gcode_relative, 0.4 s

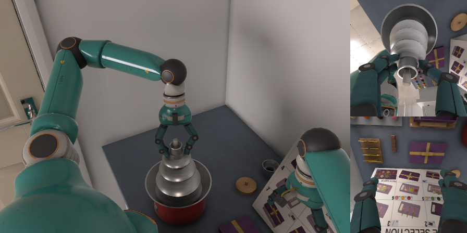R 492 -120 246, 0 0 -100, 0 100 0, 126, tips 0 -75 146, 12 74 147, -12 74 147. L 371 227 253, -12 -19 -97, 87 -48 -1, 40, tips 0 29 145, 12 -29 146, -12 -28 147. Base. Camera 48 -389 924, 37 70 -62, 86 -50 -5

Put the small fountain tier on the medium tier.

T2 G91 G1 X-0.1 Y0.1 Z-0.3 A0.0 B0.0 C0.0 S54.1
T2 M100 (thumb) 0.0 7.3 0.4
T2 M100 (index) 0.0 -6.4 0.1
T2 M100 (middle) 0.0 -6.7 0.1
